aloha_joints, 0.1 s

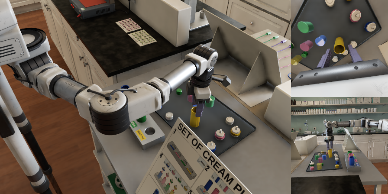R joints 75 94 -91 93 -86 89 -137, 718 -259 956, -1 0 -100, -42 -91 0, 54. Torso joints 677. Base. Camera 227 -790 1654, 34 66 -67, 87 -49 -3
[1.310, 1.643, -1.586, 1.628, -1.494, 1.558, -2.390, 0.49, 0.677, 0.000, 0.000, 0.000]

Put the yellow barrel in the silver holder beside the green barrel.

[1.309, 1.618, -1.615, 1.631, -1.522, 1.531, -2.386, 0.49, 0.677, 0.000, 0.000, 0.000]
